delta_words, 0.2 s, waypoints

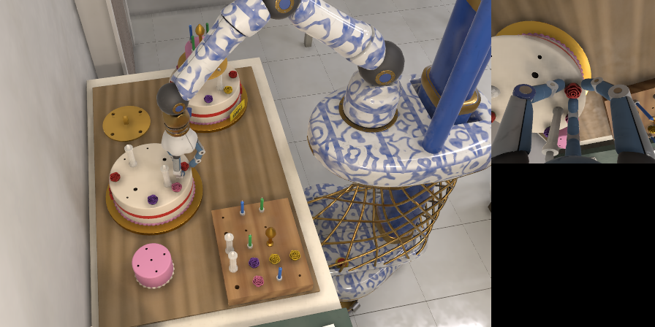R -165 1100 845, 0 100 0, 77 0 -63, 30, tips 0 -23 146, 20 11 146, -20 12 146. Base. Camera 1217, 0 79 61, 100 0 0

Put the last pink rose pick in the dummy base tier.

R up 16 near 1 open 4t500498501i501501501m499501501 B501500500
